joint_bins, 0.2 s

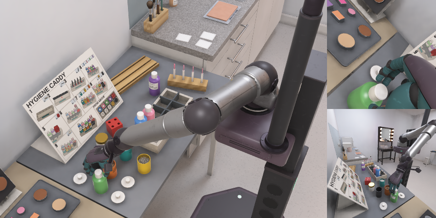R joints -80 75 -47 91 103 15 -42, 491 388 104, 0 0 -100, 97 26 0, 40, tips 15 19 124, 23 74 126, 6 74 125, -10 40 66, -22 39 59. Torso joints 817. Base. Camera -170 1067 1357, 35 -61 -71, -87 -49 0

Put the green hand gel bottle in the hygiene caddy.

128 128 128 127 127 128 129 90 128 131 128 128 124 128 128 124 128 128 128 128 128 128 128 128 128 128 128
